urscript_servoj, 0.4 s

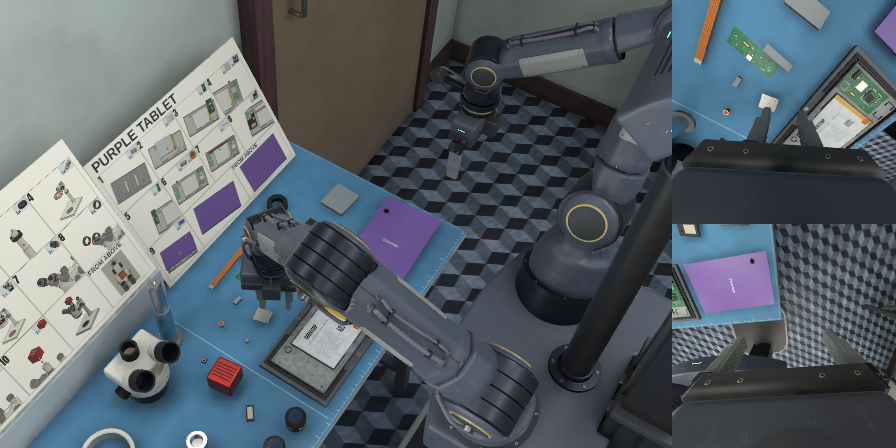R joints 1 -1 6 122 -23 62 17, 321 -239 1012, 0 0 -100, 0 -100 0, 110. L joints -1 43 7 97 -34 47 -28, 488 158 861, 0 0 -100, -86 -51 0, 37. Torso joints 513. Base. Camera -15 768 2161, 31 -51 -80, -84 -55 2
servoj([0.0213, -0.0144, 0.1122, 2.1363, -0.3938, 1.0856, 0.2886]) # right
rq_move(0) # right
servoj([-0.0259, 0.7584, 0.1141, 1.6989, -0.5925, 0.8216, -0.4891]) # left
rq_move(169) # left
set_torso([0.513])
set_base([0.000, 0.000, 0.0000])

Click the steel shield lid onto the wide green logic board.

servoj([0.0210, -0.0146, 0.1125, 2.1369, -0.3944, 1.0861, 0.2895]) # right
servoj([0.0711, 0.8376, 0.1601, 1.6196, -0.6591, 0.8192, -0.7919]) # left
set_base([0.000, 0.000, -0.0002])
